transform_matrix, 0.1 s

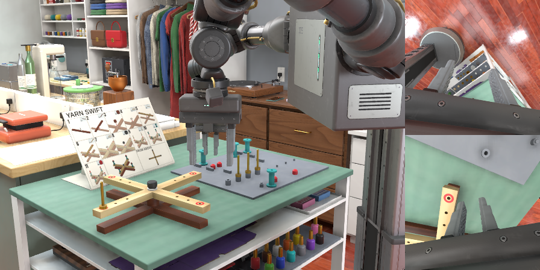R 318 -437 151, 0 0 -100, -95 30 0, 23. L 402 259 335, 0 0 -100, 96 -27 0, 60. Base. Camera 509 1138 600, -10 -97 -24, -99 11 -1
right matrix: -0.297 -0.955 -0.003 0.318 -0.955 0.297 0.000 -0.437 0.000 0.003 -1.000 0.151; gripper: 0.023
left matrix: 0.269 0.963 -0.003 0.402 0.963 -0.269 -0.003 0.259 -0.003 -0.002 -1.000 0.335; gripper: 0.060
base: 0.000 0.000 0.000

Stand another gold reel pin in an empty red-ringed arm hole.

right matrix: -0.298 -0.955 -0.005 0.274 -0.955 0.298 -0.001 -0.471 0.002 0.004 -1.000 0.145
left matrix: 0.269 0.963 -0.002 0.401 0.963 -0.269 -0.002 0.259 -0.003 -0.001 -1.000 0.335
